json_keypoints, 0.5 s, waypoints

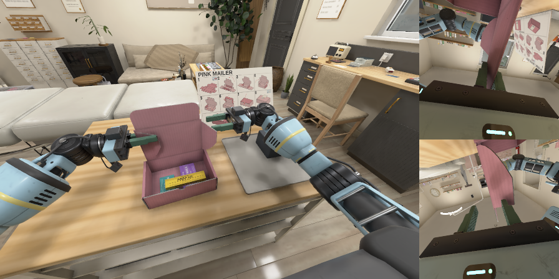R 606 -128 180, -7 100 1, -100 -7 1, 53. L 583 70 178, 5 -100 -1, 100 5 2, 10. Base. Head -14 41. Camera 210 -21 456, 74 -18 -65, -24 -97 0
{"right": {"points": [614.6, -248.1, 178.0, 642.7, -125.9, 179.3, 569.9, -131.0, 180.3]}, "left": {"points": [576.8, 189.8, 178.9, 598.1, 70.8, 178.3, 568.3, 69.2, 177.7]}, "base": [0.0, 0.0, 0.000], "head": [-0.245, 0.708]}

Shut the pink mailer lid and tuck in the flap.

{"right": {"points": [595.8, -191.7, 179.7, 616.4, -69.9, 180.8, 558.4, -74.0, 181.5]}, "left": {"points": [575.3, 191.0, 179.0, 595.4, 72.3, 178.2, 575.0, 70.6, 177.9]}, "base": [0.0, -0.1, 0.000], "head": [-0.242, 0.707]}
